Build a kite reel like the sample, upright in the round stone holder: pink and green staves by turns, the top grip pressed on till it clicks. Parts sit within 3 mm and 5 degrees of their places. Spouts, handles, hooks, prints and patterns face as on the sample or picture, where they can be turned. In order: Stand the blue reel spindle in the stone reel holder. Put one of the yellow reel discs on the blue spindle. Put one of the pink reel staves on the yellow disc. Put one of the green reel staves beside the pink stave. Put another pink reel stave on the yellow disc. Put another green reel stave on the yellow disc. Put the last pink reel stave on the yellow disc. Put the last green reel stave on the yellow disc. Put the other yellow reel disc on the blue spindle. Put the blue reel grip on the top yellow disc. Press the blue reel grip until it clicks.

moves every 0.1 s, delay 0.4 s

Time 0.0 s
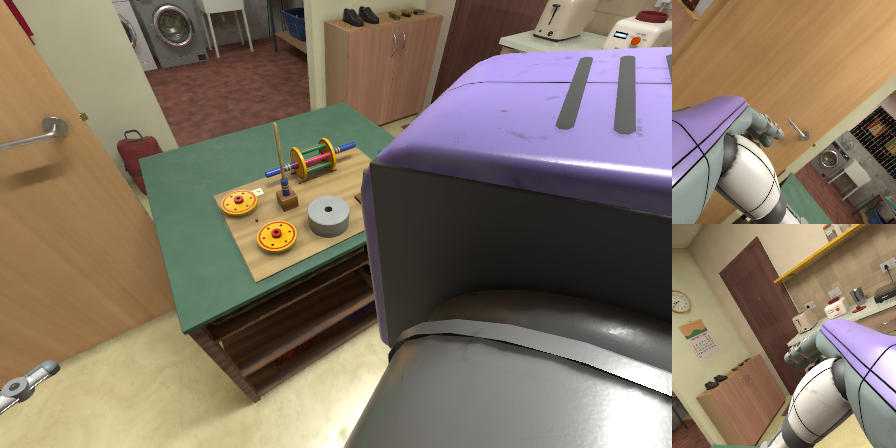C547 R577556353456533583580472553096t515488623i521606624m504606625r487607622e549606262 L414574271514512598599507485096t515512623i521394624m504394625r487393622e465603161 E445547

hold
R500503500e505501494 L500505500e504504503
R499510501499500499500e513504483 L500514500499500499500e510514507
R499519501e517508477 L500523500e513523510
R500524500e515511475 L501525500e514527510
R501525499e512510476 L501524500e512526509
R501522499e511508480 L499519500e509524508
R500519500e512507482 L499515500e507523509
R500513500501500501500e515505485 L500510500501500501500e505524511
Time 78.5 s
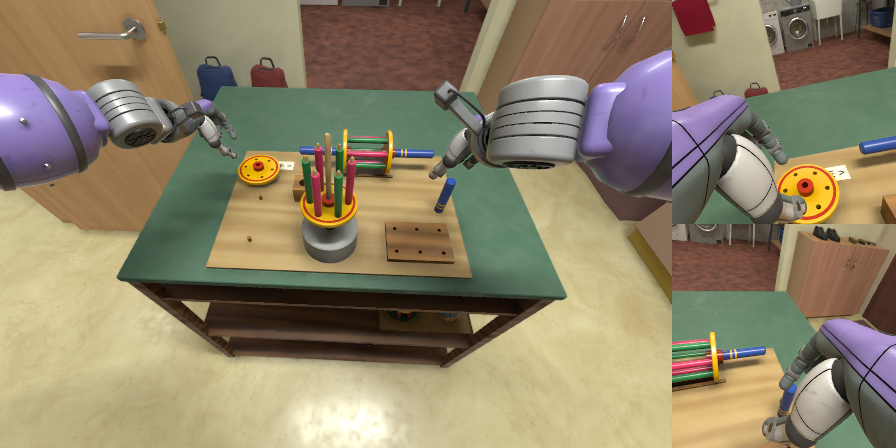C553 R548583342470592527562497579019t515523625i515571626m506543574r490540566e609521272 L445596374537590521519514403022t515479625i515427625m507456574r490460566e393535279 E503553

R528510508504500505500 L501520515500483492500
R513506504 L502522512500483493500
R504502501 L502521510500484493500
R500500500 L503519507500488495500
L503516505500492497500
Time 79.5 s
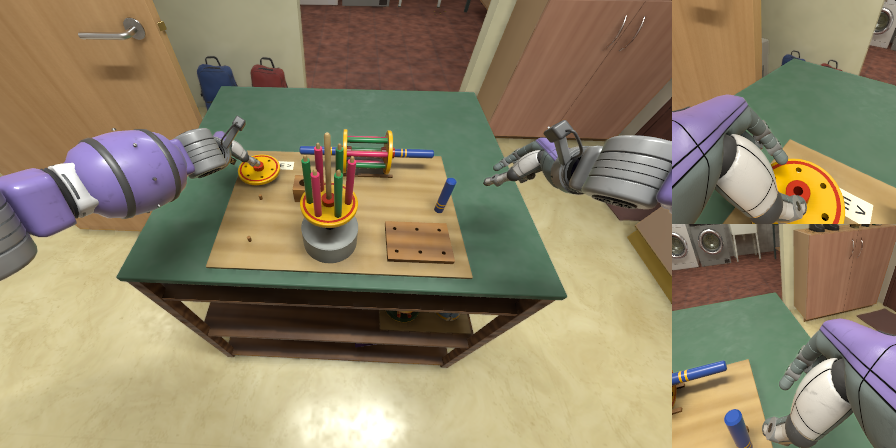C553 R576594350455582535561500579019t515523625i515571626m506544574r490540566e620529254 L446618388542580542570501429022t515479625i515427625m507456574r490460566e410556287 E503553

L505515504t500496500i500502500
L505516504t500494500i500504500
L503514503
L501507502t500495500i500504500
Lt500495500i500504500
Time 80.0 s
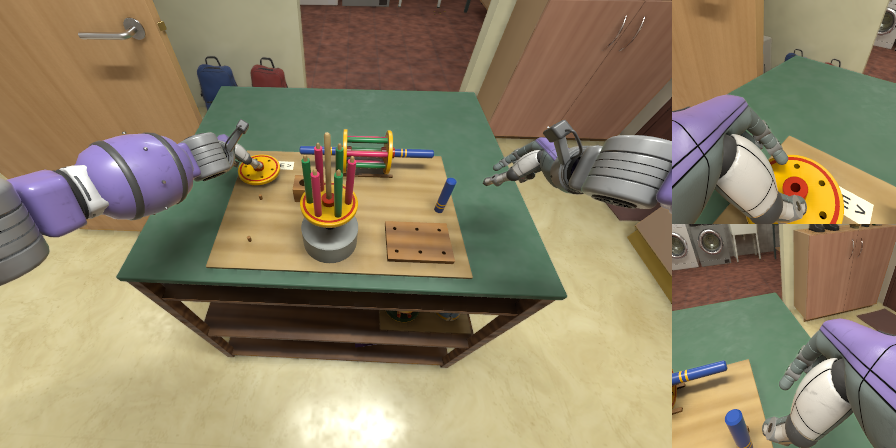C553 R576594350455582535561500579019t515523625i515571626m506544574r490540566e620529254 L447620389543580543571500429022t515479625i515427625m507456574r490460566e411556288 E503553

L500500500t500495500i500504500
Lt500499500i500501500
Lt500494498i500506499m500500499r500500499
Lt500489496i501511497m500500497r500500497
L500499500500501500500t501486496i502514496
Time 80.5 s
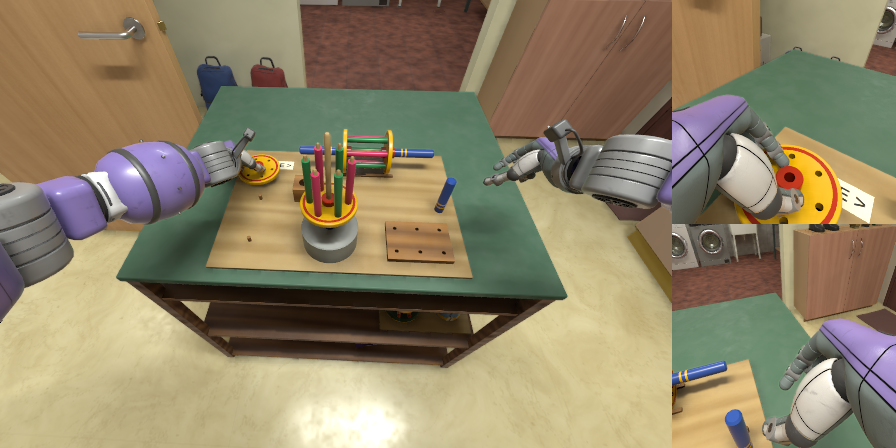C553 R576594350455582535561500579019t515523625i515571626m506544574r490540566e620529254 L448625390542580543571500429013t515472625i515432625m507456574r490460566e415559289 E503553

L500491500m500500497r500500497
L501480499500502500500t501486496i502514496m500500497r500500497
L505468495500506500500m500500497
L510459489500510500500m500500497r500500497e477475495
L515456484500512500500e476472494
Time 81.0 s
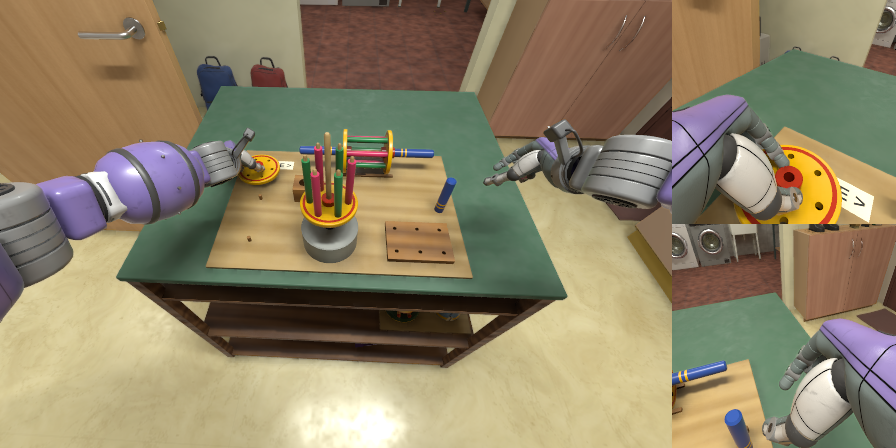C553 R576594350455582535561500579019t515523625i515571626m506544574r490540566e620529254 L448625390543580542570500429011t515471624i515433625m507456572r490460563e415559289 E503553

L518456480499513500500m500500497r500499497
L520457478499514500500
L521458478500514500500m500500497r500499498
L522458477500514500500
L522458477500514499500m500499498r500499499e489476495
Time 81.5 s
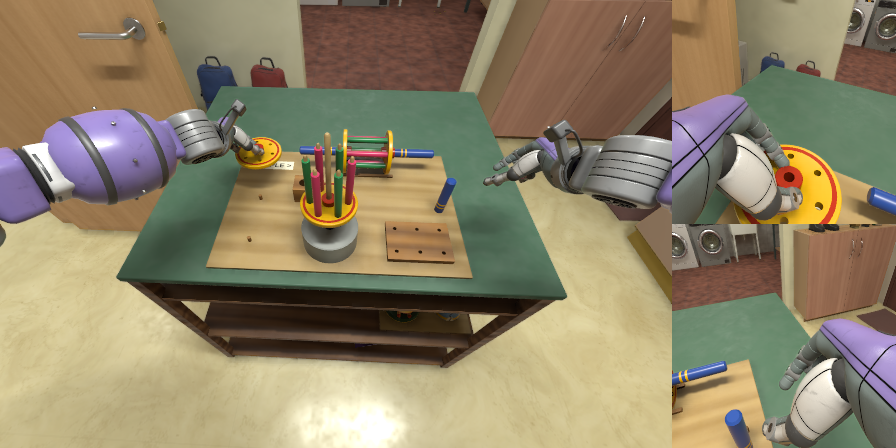C553 R576594350455582535561500579019t515523625i515571626m506544574r490540566e620529254 L453605384548580536559500419011t515471624i515434625m507456568r490460559e406549287 E503553

L523458476500514499500
L523459476499514500500
L524460475499514500500
L525463474500513500500
L526464472500514500500
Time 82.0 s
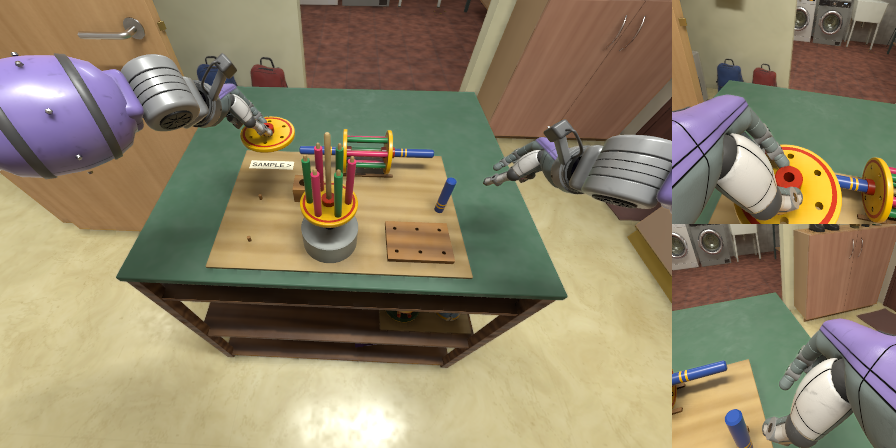C553 R576594350455582535561500579019t515523625i515571626m506544574r490540566e620529254 L465582372556580523537501407011t515471624i515434625m507455564r490458557e397537282 E503553

L527465471499514500500
L527468471499513500500e501484501
L528471470500513500500e501485501
L529477468500513499500e504488503
L527486470499512499500
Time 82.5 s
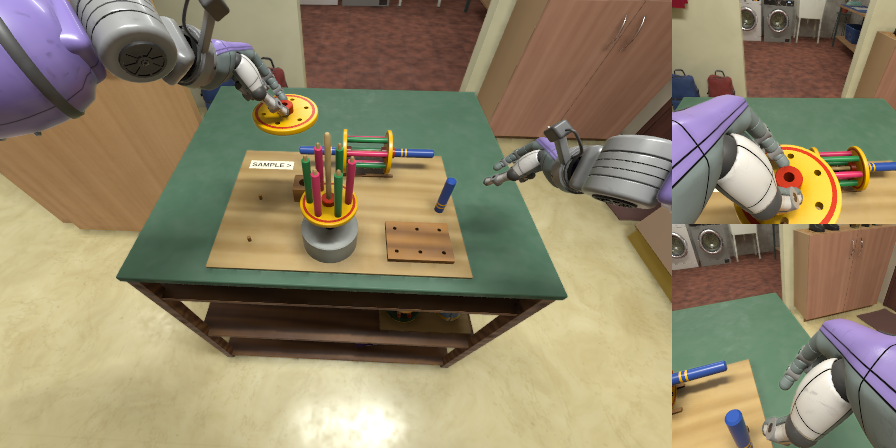C553 R576594350455582535561500579019t515523625i515571626m506544574r490540566e620529254 L479562356559580507512500401011t515471624i515434625m507455563r490458556e394528281 E503553

L519499479500509500500
L511510488500506500500
L503509496
L500503499
hold
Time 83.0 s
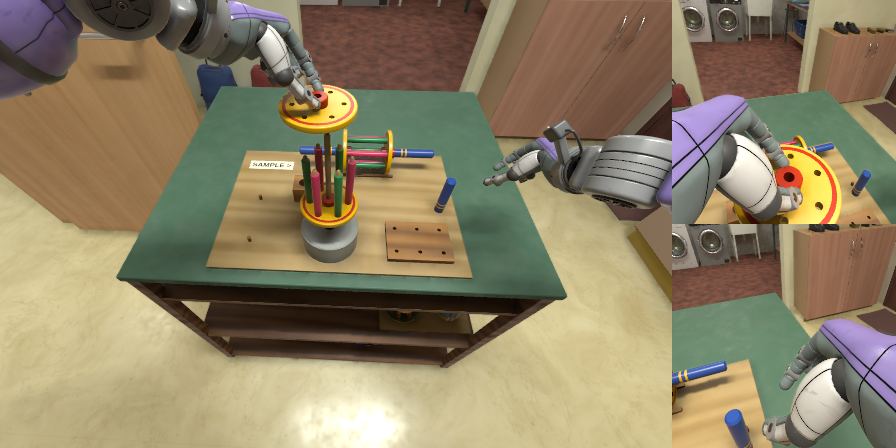C553 R576594350455582535561500579019t515523625i515571626m506544574r490540566e620529254 L494550340560580493489500401011t515471624i515434625m507455563r490458556e396522282 E503553

hold
hold
L500502501500501500500
L500503501500502499500
L501504501500502499500
L500504501
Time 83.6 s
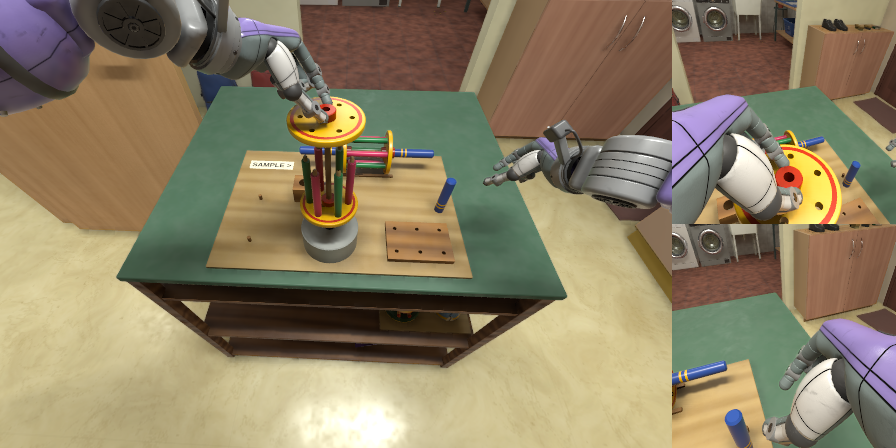C553 R576594350455582535561500579019t515523625i515571626m506544574r490540566e620529254 L495553338559580491486500401011t515471624i515434625m507455563r490458556e396523282 E503553

L500504500
L500504500
L500505500
L500505500
hold
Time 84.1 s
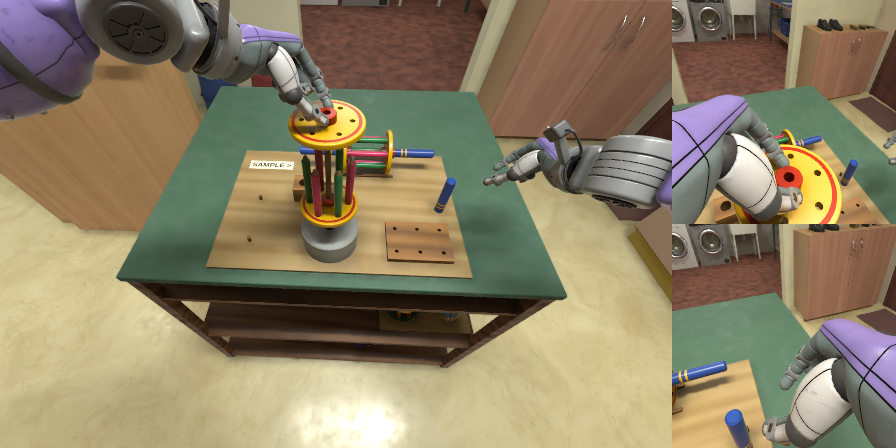C553 R576594350455582535561500579019t515523625i515571626m506544574r490540566e620529254 L495555338560580490483500401011t515471624i515434625m507455563r490458556e396524282 E503553

hold
hold
L500510500
L500521500
L500525500
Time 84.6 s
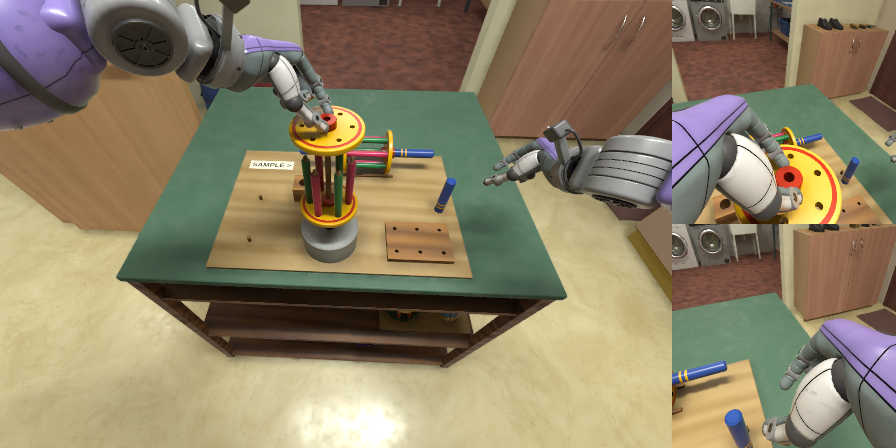C553 R576594350455582535561500579019t515523625i515571626m506544574r490540566e620529254 L495557338560579490483500401011t515471624i515434625m507455563r490458556e396525282 E503553

L500522500
L500513500
hold
hold
L500500500
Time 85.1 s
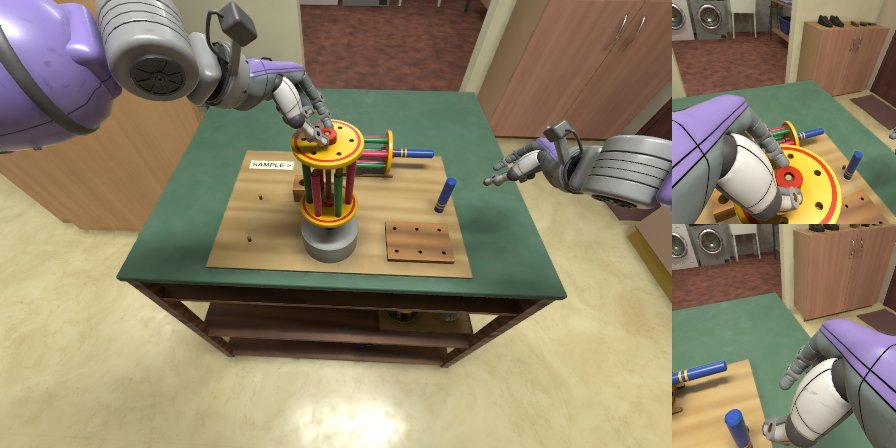C553 R576594350455582535561500579019t515523625i515571626m506544574r490540566e620529254 L495564338560580490483500401011t515471624i515434625m507455563r490458556e396529282 E503553

hold
L500502500
L500504500
L500505500500501500500
L500505500e500499500
L500507500500500500500e500499500
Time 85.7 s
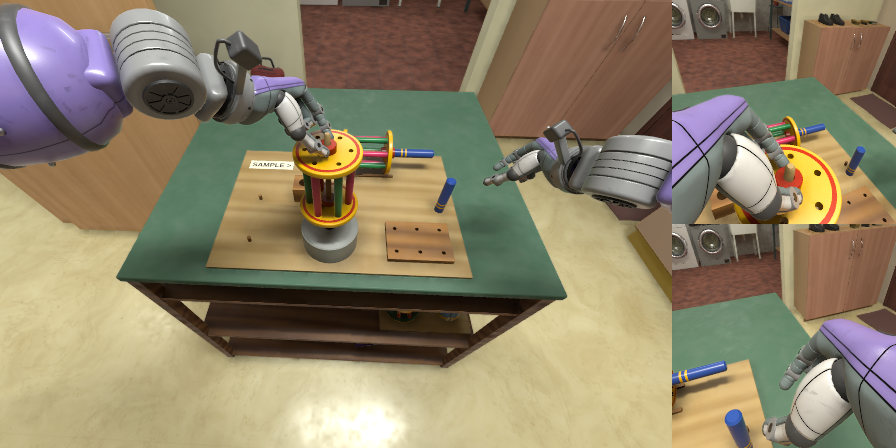C553 R576594350455582535561500579019t515523625i515571626m506544574r490540566e620529254 L495568338560580490483500401011t515471624i515434625m507455563r490458556e396530282 E503553

L500508500
hold
L499500500
hold
L501501500500500500500
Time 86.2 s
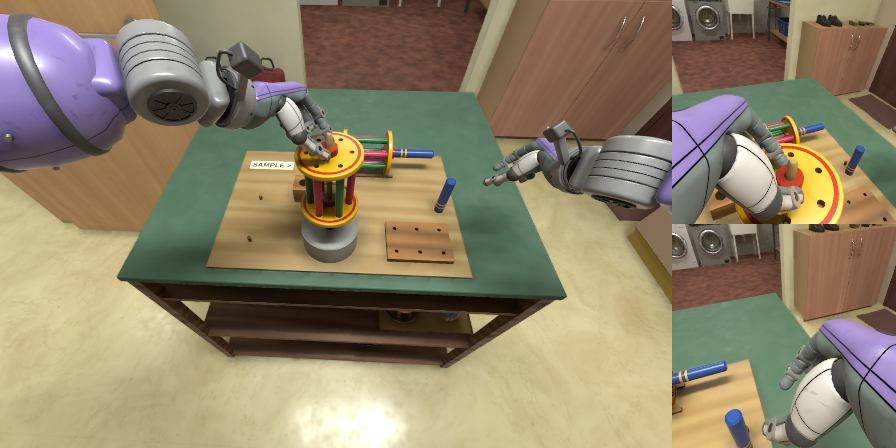C553 R576594350455582535561500579019t515523625i515571626m506544574r490540566e620529254 L496569338560579490483501402011t517471624i515434625m507455563r490458556e396531282 E503553

L501501500
hold
hold
L499498500
L499496499
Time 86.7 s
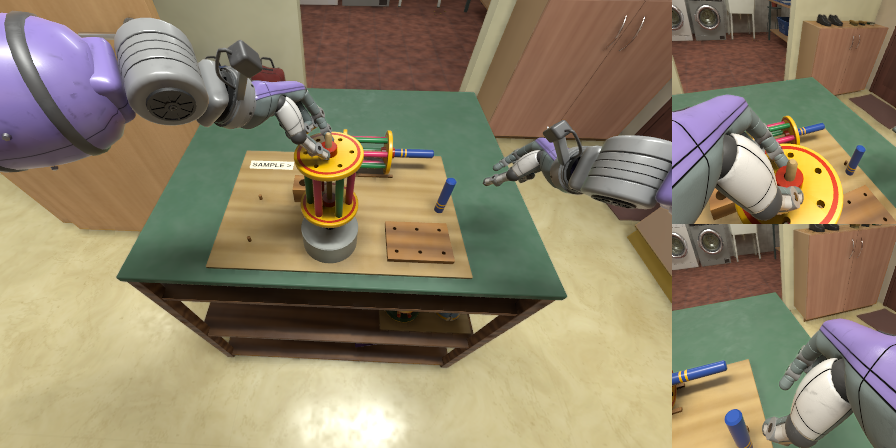C553 R576595350455582535561500579019t515523625i515571626m506544574r490540566e620529254 L496569338560579490483501402011t516471624i515434625m507455563r490458556e396530282 E503553

hold
hold
hold
hold
hold
L501499500500500502500
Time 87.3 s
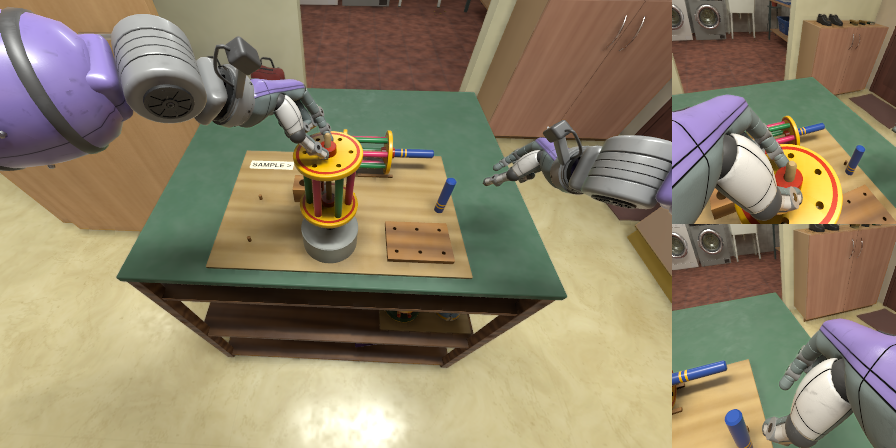C553 R576594350455582535561500579019t515523625i515571626m506544574r490540566e620529254 L495568338560579490483501401011t515471624i515434625m507455563r490458556e396530282 E503553

L502498500500500505500
L502498500501500505500
L501501500501500503500
L500503500500500502500
L500505500
L500505500
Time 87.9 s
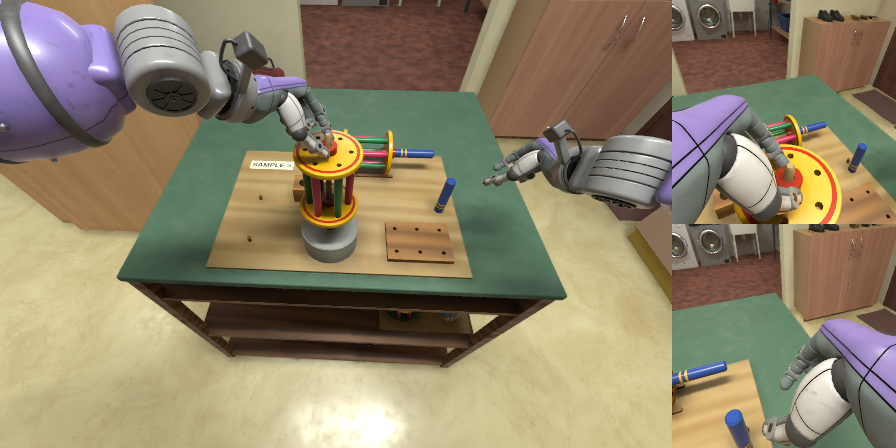C553 R576594350455582535561500579019t515523625i515571626m506544574r490540566e620529254 L496568338556582490483500402011t515471624i515434625m507455563r490458556e397529283 E503553

L500506500
L500504500
hold
L500501500
hold
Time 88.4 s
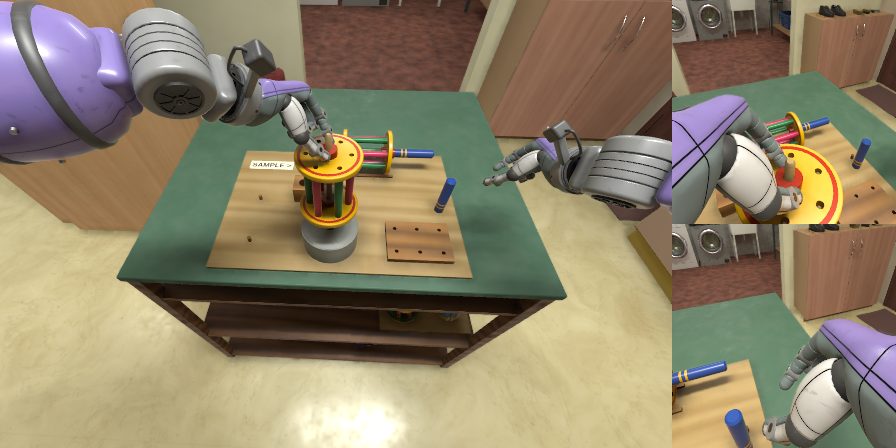C553 R576595350455582535561500579019t515523625i515571626m506544574r490540566e620529254 L496570338554583491483500402011t515471624i515434625m507455563r490458556e398529284 E503553

hold
R499510501 L500500500t500493498i501507498
R498521502 L500499500t499500500i500501500
R497529502 L500499500t500501500i500499500
R496530503 L499498500t500501500i500498500
R491523507 L494491501t500502500i500498500
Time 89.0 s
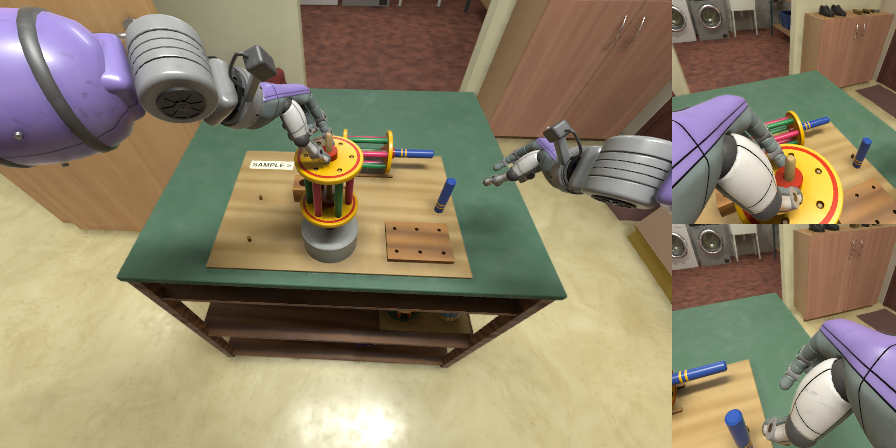C553 R576595350455582535561499579019t515523625i515571626m506544574r490540566e620529254 L496571338554583491483500402011t515471624i515434625m507455563r490458556e398530284 E503553

R488512509 L488482502501500500500t500499500i500501500
R491504506 L486479502505503502500t500506500i500495500m500501502r500501502
R497501502 L486481500509507504500t500512500i500489500m500501505r500501505
L485483499512509505500t500517500i500484500m500502507r500501505
L481486499514510505500i500489500m499501507r500501506
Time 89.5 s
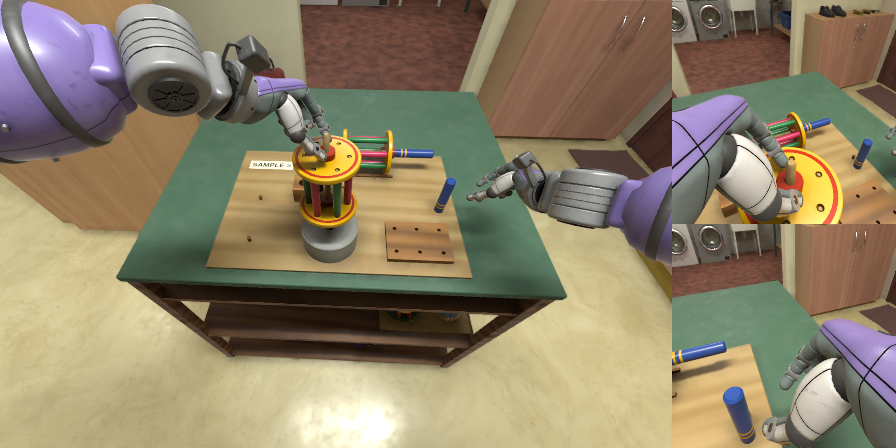C553 R572608353455582535561500579019t515523625i515571626m506544574r490540566e617536259 L494568338554583491483500401015t515473624i515431625m507455563r490458556e397529283 E503553

L479491499514510505500m499500506r500501505
L478494498514510506500e485496480
L477495497515510506500r500500502
L476496497514510506500
L476497497514510506500
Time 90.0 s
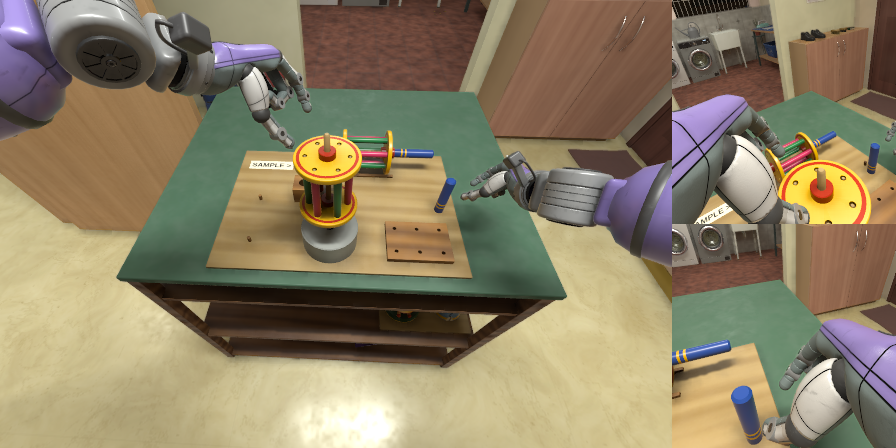C553 R571609354455582535561500579019t515523625i515571626m506544574r490540566e615537262 L484559339547588501468518407037t514489624i515417625m506457571r490459563e391526276 E503553

L477497497514510505500
L477497497514510505500
L477496498514510506500
L481497498512508505500
L487497499508506504500
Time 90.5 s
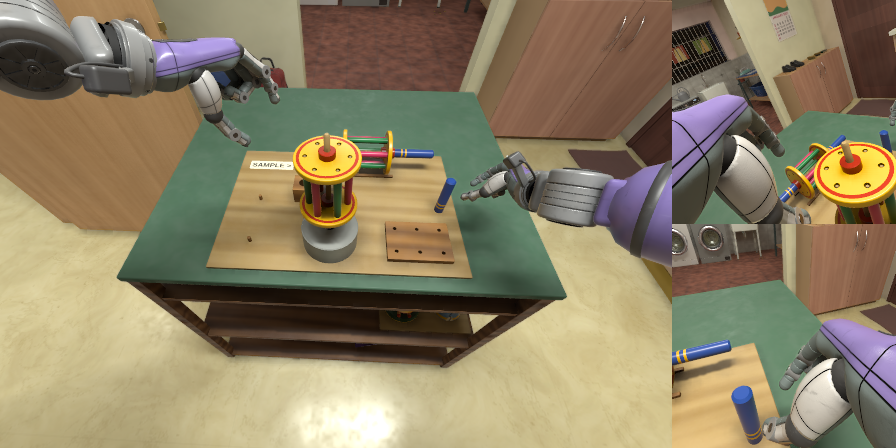C553 R571609354455582535561500579019t515523625i515571626m506544574r490540566e615537262 L471557338539590518449537423039t515490624i515416625m506456574r490460566e383525265 E503553

L493498500504503502500
hold
hold
hold
Lt505498501i500496500m500500501
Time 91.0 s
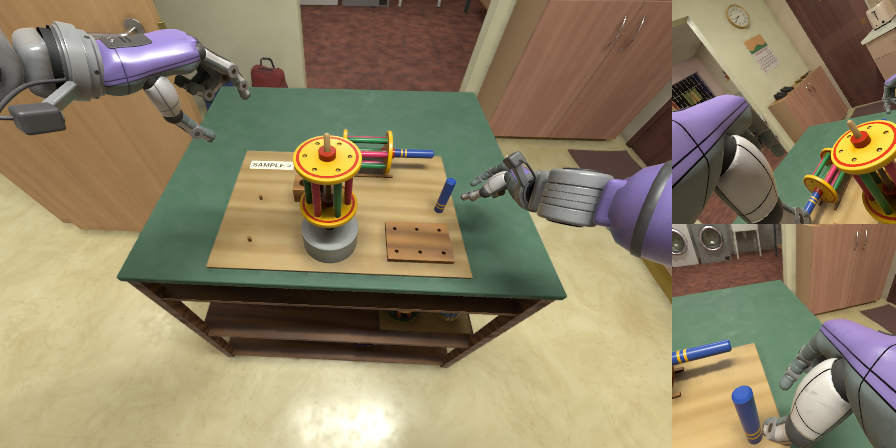C553 R571609354455582535561500579019t515523625i515571626m506544574r490540566e615537262 L462555337535588531435547440039t515490624i515416625m506456574r490460566e378526255 E503553

Lt531482499i502484498m500501515r500501507
Lt552458486i505462490m498472546r498492534
Lt551436468i509452479m498419545r495451554
Lt521427455i509458475m499397517r492407534
Lt492442461i507476481m500419488r494407502
Lt483467477i504490490m501464481
Lt487488493i502497496m500490491r500481486
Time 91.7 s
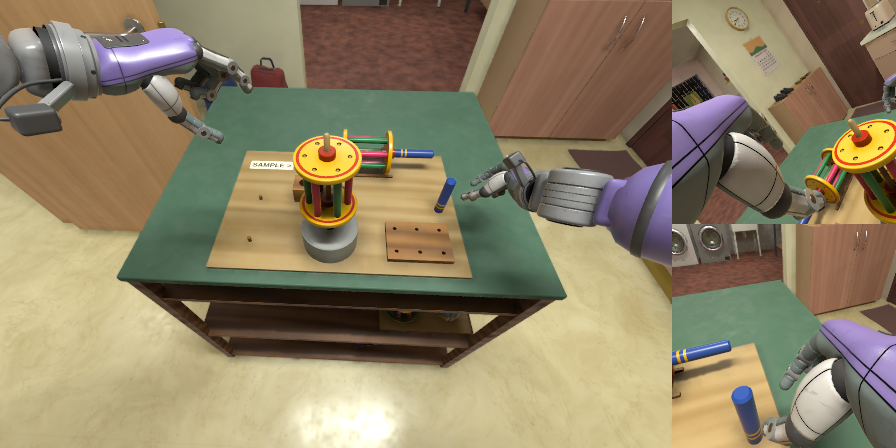C553 R571609354455582535561500579019t515523625i515571626m506544574r490540566e615537262 L461555337535588532435547440033t543476624i516400623m506456592r490461576e378526254 E503553

Lt493496499m500493493r500492493
R497501503 Lt496498500r500495496
R491503507e494501510 Li500499499m500496496r500496496
R486504510e491501515 Lr500498498
R486504510 L500500500t499499499
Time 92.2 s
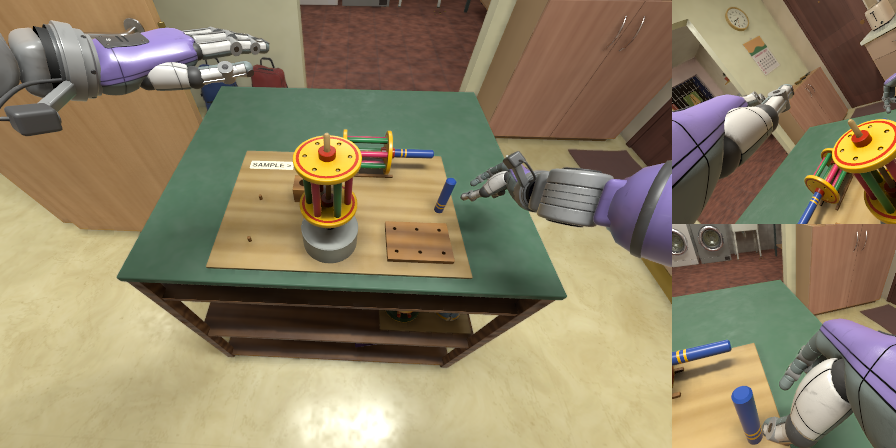C553 R571609354455582535561500579019t515523625i515571626m506544574r490540566e615537262 L461555337535588532435547440029t560399575i526358598m504352608r483361603e378526254 E503553

R488505509t500506500i500495500
R489505508
R493503506i500495500
Rt500505500i500495500
Rt500505500i500495500
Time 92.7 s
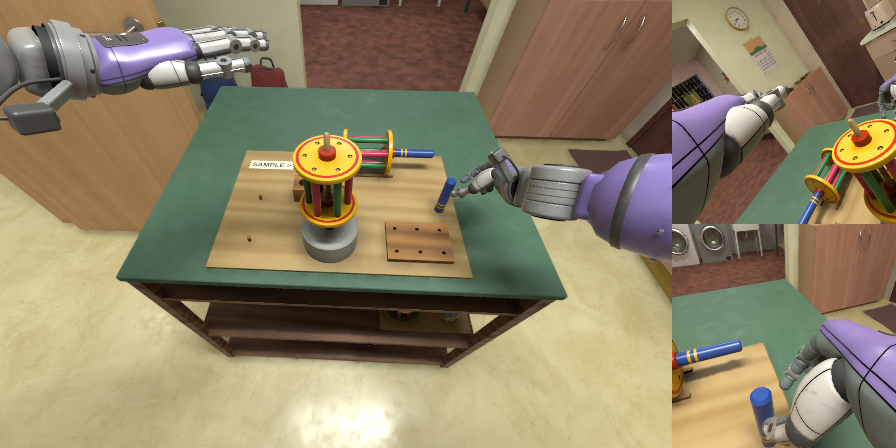C553 R566610357455582535561500579019t515523625i515571626m506544574r490540566e612537266 L461554337535588531435547440030t556397575i527356596m504347602r482355597e378526254 E503553

R500500500i500494500
Rt500503499i500496499
Rt500508497i501491497m500500498r500500498
Rt501514495i502487495m500500497r500500497
R500495500t501515495i502486495
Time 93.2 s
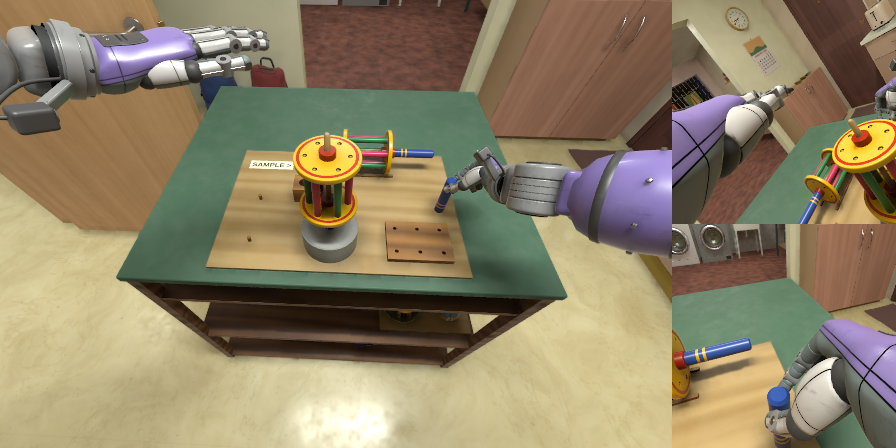C553 R563612360455582535561500579009t515530625i516564626m506544574r490540566e610539270 L461554337535588532435547440030t555396575i527356596m504347602r482355597e378526254 E503553

R500486500t501515496m500500497r500500497
R496475499500499500500m500500497r500500497
R488465496500498500500m500500497e504480498
R480460493500497500500t502515496m500500497r500500497e502477500
R474459492500497500500
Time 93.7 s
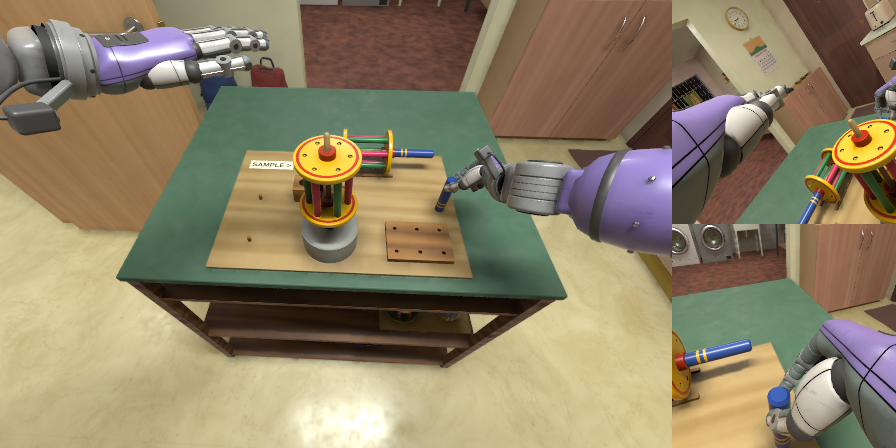C553 R563610360455582535561500579007t515531624i515562625m506544571r490540563e610538269 L461554337535588532435547440030t555396575i527356596m504347602r482355597e378526254 E503553

R470460490499497500500m500500497r500501497
R469462490499496500500
R468461490500496500500m500500497r500501498
R467462489500497500500e493481508
R467463489500497500500e490479510
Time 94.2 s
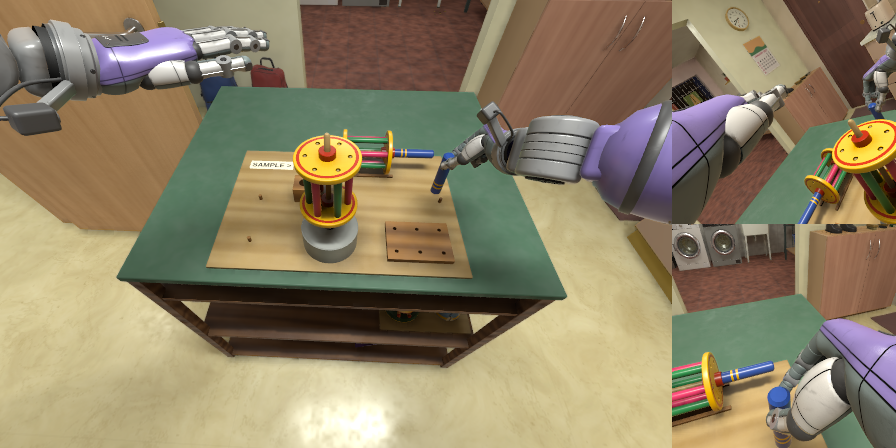C553 R553591357454582534558499582007t515532624i515562625m506544567r490540559e611529269 L461554337535588532435547440030t555396575i527356596m504347602r482355597e378526254 E503553

R466463490500496500500m500501498r500501499e488478511
R467465490500496501500
R466464489500497501500
R465463488500497500500
R465464488499496500500e481475511
